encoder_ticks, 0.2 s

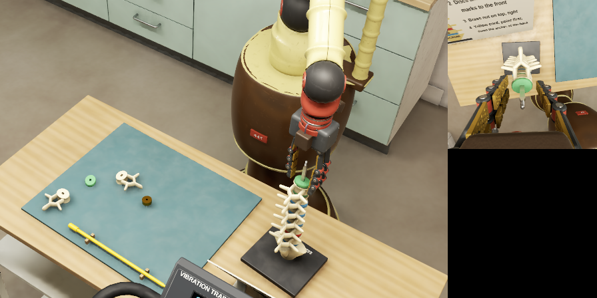R joints -31 13 21 83 0 63 36, 544 306 316, -1 -1 -100, -9 -100 1, 51. Torso joints 196. Base. Camera 1500 678 1417, -60 -37 -72, -57 82 5
1698,2192,2286,2997,2045,2768,2456,51,196,0,0,2048

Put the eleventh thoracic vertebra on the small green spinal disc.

1683,2161,2290,3025,2045,2767,2470,51,196,0,0,2048
